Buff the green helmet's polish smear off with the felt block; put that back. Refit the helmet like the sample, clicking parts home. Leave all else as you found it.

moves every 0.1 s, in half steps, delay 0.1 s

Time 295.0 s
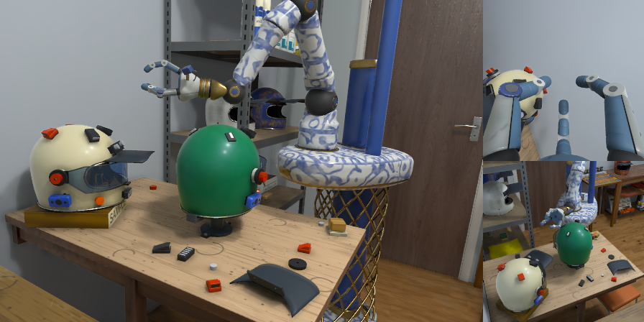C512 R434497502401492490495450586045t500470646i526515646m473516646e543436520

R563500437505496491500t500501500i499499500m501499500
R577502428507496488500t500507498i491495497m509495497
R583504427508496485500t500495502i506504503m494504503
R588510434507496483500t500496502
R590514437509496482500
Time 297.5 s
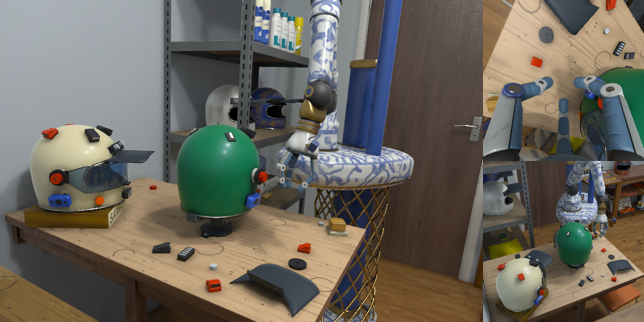C512 R540564471481597484410490543039t500472647i524514646m476514646e558432519

R533604485504490454500
R526594481504490456500
R516570483502494466500
R508546489500496478500
R505522496499498489500
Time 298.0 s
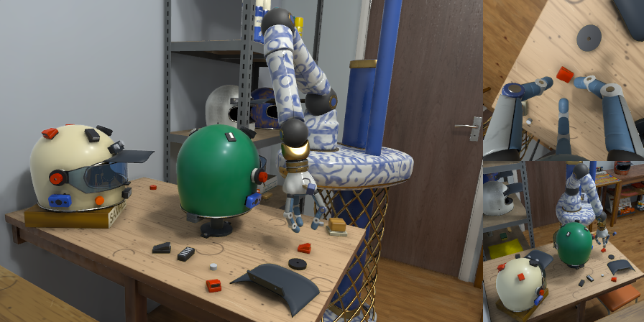C512 R549589466519598490409522535039t500472647i524514646m476514646e523456510

hold
hold
hold
hold
R502510499
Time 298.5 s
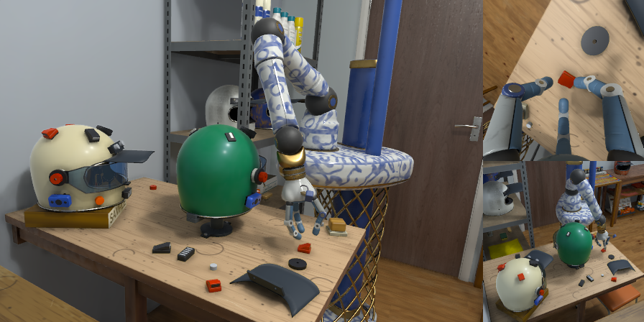C512 R549591466524597490410526534039t500472647i524514646m476514646e518461510

R506520499500498500500
R510534498500496500500
R513542498500496500500
R510538498
R505528497
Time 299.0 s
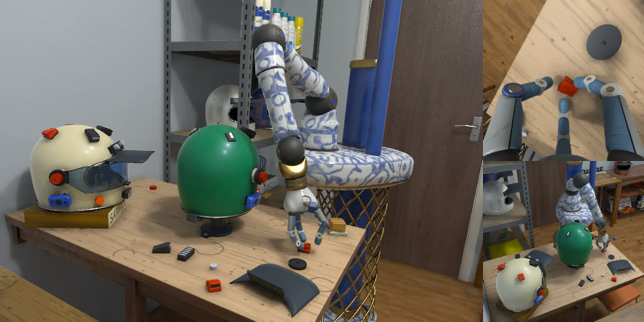C512 R552599465524596490409526532039t500472647i524514646m476514646e519466505

R504516498
R502508499
hold
hold
R502500499t500506500i496498501m503498501
